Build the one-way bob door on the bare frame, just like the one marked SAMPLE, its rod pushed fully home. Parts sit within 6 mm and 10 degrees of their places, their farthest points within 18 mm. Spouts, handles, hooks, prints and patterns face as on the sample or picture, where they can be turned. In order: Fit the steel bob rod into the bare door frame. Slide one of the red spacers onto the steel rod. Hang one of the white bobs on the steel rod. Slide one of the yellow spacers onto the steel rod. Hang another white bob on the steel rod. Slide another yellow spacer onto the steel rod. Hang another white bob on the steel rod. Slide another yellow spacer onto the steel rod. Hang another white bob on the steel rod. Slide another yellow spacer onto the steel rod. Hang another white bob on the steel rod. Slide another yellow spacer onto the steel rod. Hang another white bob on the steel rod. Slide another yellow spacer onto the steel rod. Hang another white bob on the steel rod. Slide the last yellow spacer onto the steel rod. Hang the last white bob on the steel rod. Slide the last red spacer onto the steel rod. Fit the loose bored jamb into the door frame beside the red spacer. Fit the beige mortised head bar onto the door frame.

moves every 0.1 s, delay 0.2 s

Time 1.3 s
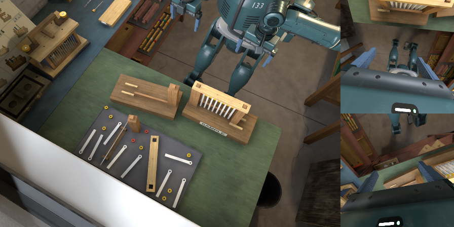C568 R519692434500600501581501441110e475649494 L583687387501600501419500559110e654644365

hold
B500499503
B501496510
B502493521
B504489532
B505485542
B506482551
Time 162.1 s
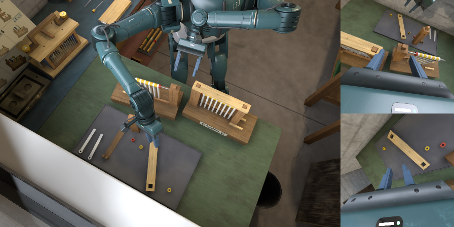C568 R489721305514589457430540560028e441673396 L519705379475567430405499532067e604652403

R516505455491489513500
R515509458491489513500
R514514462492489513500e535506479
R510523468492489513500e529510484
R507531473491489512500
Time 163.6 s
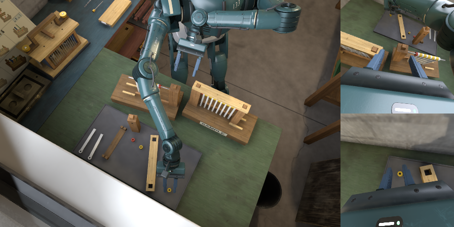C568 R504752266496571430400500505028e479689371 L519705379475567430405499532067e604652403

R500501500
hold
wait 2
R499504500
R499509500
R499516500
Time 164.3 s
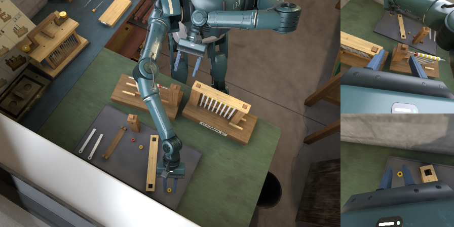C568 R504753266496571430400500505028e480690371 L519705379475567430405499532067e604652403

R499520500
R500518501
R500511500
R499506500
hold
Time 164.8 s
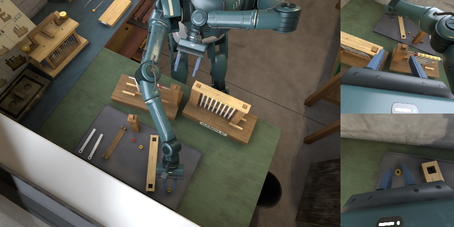C568 R504761266497571430400500505028e481694371 L519705379475567430405499532067e604652403

hold
R500499500499500500472
R500500500
hold
hold
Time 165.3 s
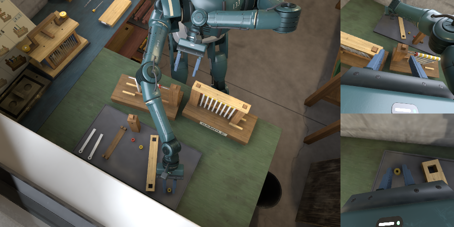C568 R504762266496571429400500505025e482695371 L519705379475567430405499532067e604652403

hold
hold
R500495501
R500488502
R498476505500500497500
R496467510499501494500e473473507 Le499500500
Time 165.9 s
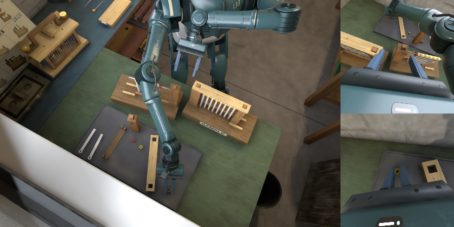C568 R504761266496570429400500505015e481695371 L519705379475567430405499532067e604652403

R493458515498501491500
R492454520498501489500
R491453522498501487500
R491453523498501486500
R491452523498502486500
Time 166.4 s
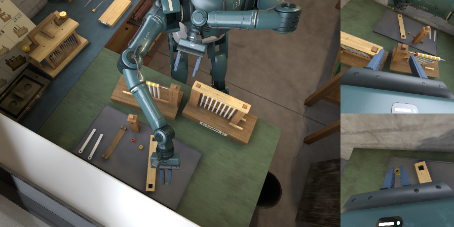C568 R501740274505568427401515507015e465682376 L519705379475567430405499532067e604652403

R490454523498502487500e467485528
R487460525498501487500
R483468528498501487500
R477480531497502486500
R472490533497502486500
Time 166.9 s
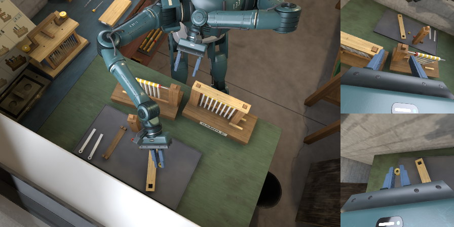C568 R494716287519562424409539509015e446674391 L519705379475567430405499532067e604652403

R468498536498501487500
R466502537498501487500
R465504538497501487500
R465505538497502487500
R465504538498502487500
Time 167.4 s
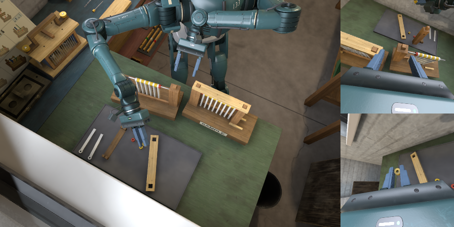C568 R478713306531552420422562510015e427683414 L519705379475567430405499532067e604652403

R465504538498501487500e492525552
R465504538497501487500e497528551
R466504538497501486500e502530550
R465504538498502487500e507532547
R465504538498501487500e512535542
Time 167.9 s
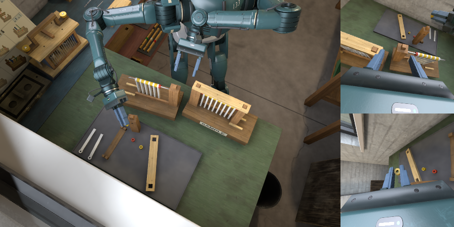C568 R458715327540539417440579508015e421696443 L519705379475567430405499532067e604652403

R465504538498501487500e516535538
R465504537497501487500e519534534
R469504537497501487500e520530529
R474505538498502487500e521526527
R487506538498502487500
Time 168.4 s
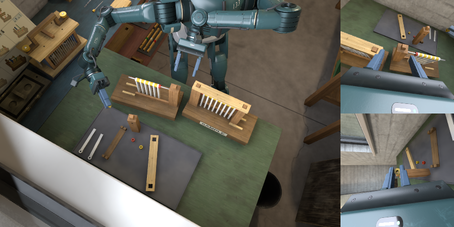C568 R439716347545524414462592506015e427715466 L519705379475567430405499532067e604652403

R501508536497501487500e523515531
R514509532497501489500e521504533
R522509528498501490500e515487536
R525508526498500490500e504460537
R524508526498500491500e496440532
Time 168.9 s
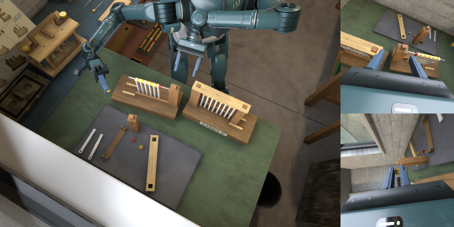C568 R438720367546510412484599502015e439724483 L519705379475567430405499532067e604652403

R521508524499501491500e495440522
R515506517499501493500e497460511
R509503510499501496500e499478505
R505501505e499490500
Re498492499
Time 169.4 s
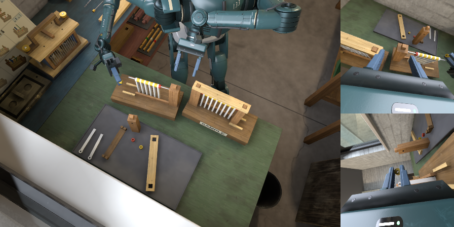C568 R449724379545501411499600501015e440700497 L519705379475567430405499532067e604652403

hold
R500501500e498495499
Re497494497
hold
hold
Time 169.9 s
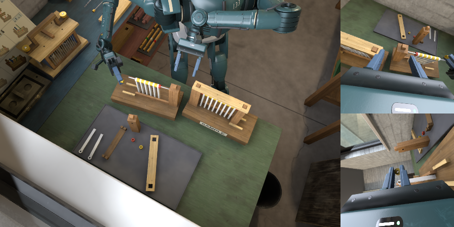C568 R450725380545500411500600500015e439695497 L519705379475567430405499532067e604652403

R501500501
R503498504
R506497508e503490504
R508496511e502481503
R511496511e501475502 Le500500500
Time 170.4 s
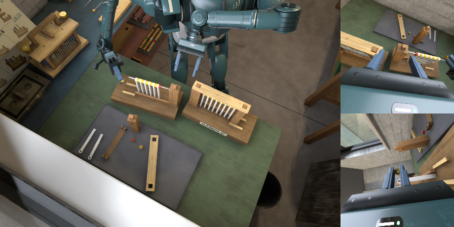C568 R450724381545500411500600500015e439694497 L519705379475567430405499532067e604652403

R512497506e499481498
R513499499e498492498
R517499495e497499496
R521500493e495499494
R520500493e494497493
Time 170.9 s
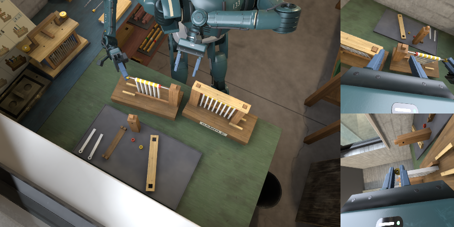C568 R457723383545500411500600500015e439685498 L519705379475567430405499532067e604653403

R515500495e495497494
R508500498e497497496
hold
hold
hold
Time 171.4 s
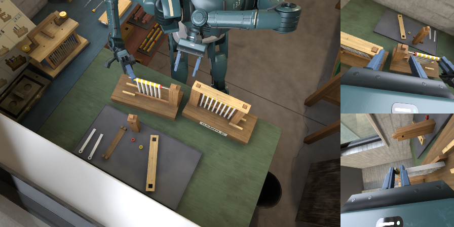C568 R465723381545500411500600500015e437684495 L519704379475567430405499532067e604652403

R500500500500500500513
hold
hold
hold
hold
R496500501
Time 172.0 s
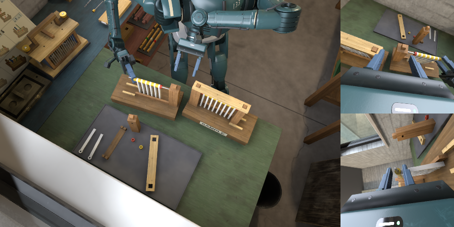C568 R465723381545500411500600500028e437684495 L519705379475567430405499532067e604652403

R490499503e498489495
R480499505500500501500e496477492
R473500505501499503494e494471486
R467499502501498507500e494474484
R466498497502496510500
